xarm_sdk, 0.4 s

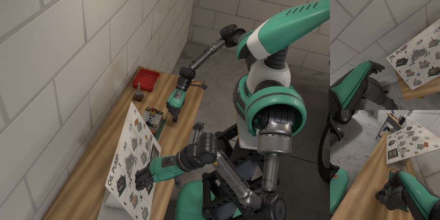R 327 -143 57, 1 2 -100, 34 94 2, 2, tips 15 34 124, 17 57 125, 6 45 63, -10 42 57, -22 41 51. L 372 465 342, 0 0 -100, -100 0 0, 96, tips 15 12 123, 21 -106 124, 4 -106 125, -13 -107 122, -28 -104 102. Base. Camera 390 1023 1132, 0 -74 -67, -99 -9 11
right.set_servo_cartesian([326.9, -142.9, 56.7, 178.8, 0.4, 159.8])
right.set_gripper_position(16)
right.move_thumb(15.1, 34.1, 123.7)
right.move_index(16.6, 57.4, 124.8)
right.move_middle(6.4, 44.6, 62.9)
right.move_ring(-10.4, 42.1, 56.6)
right.move_little(-21.6, 41.4, 51.3)
left.set_servo_cartesian([372.4, 465.3, 342.2, -179.9, 0.0, -90.0])
left.set_gripper_position(850)
left.move_thumb(15.0, 12.0, 123.1)
left.move_index(21.1, -105.6, 124.2)
left.move_middle(4.0, -106.2, 125.3)
left.move_ring(-12.6, -106.9, 121.5)
left.move_little(-28.1, -104.4, 102.2)
base.move(0.0, 0.0, 0.0)

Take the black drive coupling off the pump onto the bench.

right.set_servo_cartesian([323.2, -144.0, 36.1, 178.8, 0.4, 159.5])
right.set_gripper_position(0)
right.move_thumb(17.1, 47.9, 119.0)
right.move_index(18.2, 43.9, 119.6)
right.move_middle(6.3, 44.6, 62.9)
right.move_ring(-10.6, 42.4, 56.5)
right.move_little(-21.2, 41.3, 51.2)
left.set_servo_cartesian([372.8, 465.4, 342.1, -179.9, 0.0, -90.0])
base.move(0.0, 0.2, 0.0)
